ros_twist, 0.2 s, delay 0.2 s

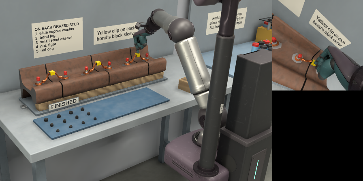R 678 -119 954, 4 0 -100, 100 0 4, 0, tips 21 44 81, 17 48 125, 6 44 74, -10 40 66, -22 39 60. Base. Camera -711 1003 1539, 71 -57 -41, -61 -79 4

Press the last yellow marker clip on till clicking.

twist: {linear: {x: 0.013, y: -0.001, z: 0.058}, angular: {x: 0.00, y: 0.00, z: 0.00}}
gripper: {position: 0.000}
thumb: {thumb_x: 0.000, thumb_y: 0.000, thumb_z: 0.000}
index: {index_x: -0.001, index_y: 0.005, index_z: 0.004}
middle: {middle_x: 0.000, middle_y: 0.000, middle_z: 0.000}
ring: {ring_x: 0.000, ring_y: 0.000, ring_z: 0.000}
little: {little_x: 0.000, little_y: 0.000, little_z: 0.000}
cmd_vel: {linear: {x: 0.000, y: 0.000}, angular: {z: 0.00}}
